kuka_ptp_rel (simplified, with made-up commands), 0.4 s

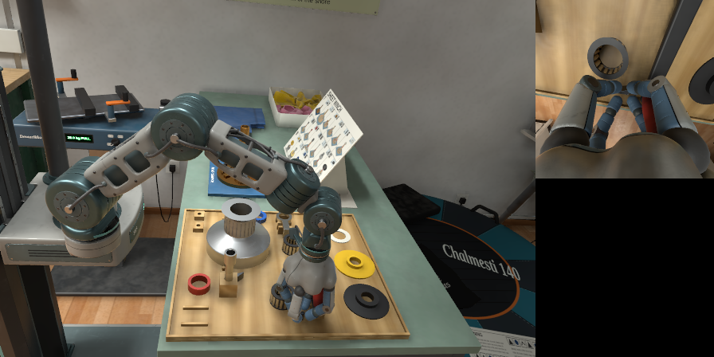R joints 68 -55 41 81 0 57 19, 569 -257 881, 0 0 -100, 85 -53 0, 20, tips 0 -20 157, 18 0 157, 0 19 157, -19 0 157. Torso joints 583. Base. Camera 374 -851 1550, 13 86 -50, 99 -9 10

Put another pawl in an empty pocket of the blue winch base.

PTP_REL {A1 0.04, A2 -0.05, A3 -0.06, A4 0.06, A5 0.00, A6 -0.02, A7 0.01}
GRIP(9.9)
SET_thumb({thumb_x 0.0, thumb_y 5.0, thumb_z -0.4})
SET_index({index_x -5.0, index_y 0.0, index_z -0.5})
SET_middle({middle_x 0.0, middle_y -5.3, middle_z -0.1})
SET_ring({ring_x 5.3, ring_y 0.0, ring_z -0.1})
